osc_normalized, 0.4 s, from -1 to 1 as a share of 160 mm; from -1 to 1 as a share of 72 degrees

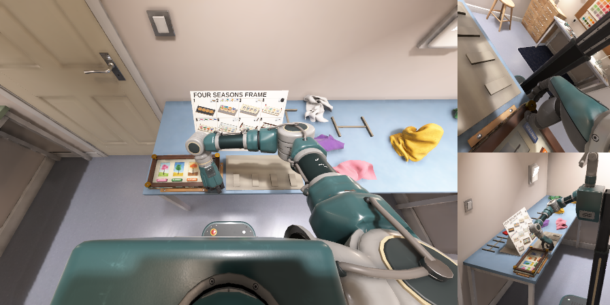R 318 52 832, 1 1 -100, -90 -44 -1, 28, tips 17 26 124, 24 69 125, 7 69 126, -10 40 66, -21 39 60. Base. Head 0 62. Camera 118 -1 1497, 47 0 -88, 0 -100 0

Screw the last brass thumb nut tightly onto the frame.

[0.004, 0.013, -0.001, -0.004, -0.001, 0.286, 0.40, -0.007, -0.003, 0.005, 0.000, 0.000, 0.000, 0.000, 0.000, 0.000, 0.000, 0.000, 0.000, 0.000, 0.000, 0.000, 0.000, 0.000, 0.000, 0.000, 0.000]
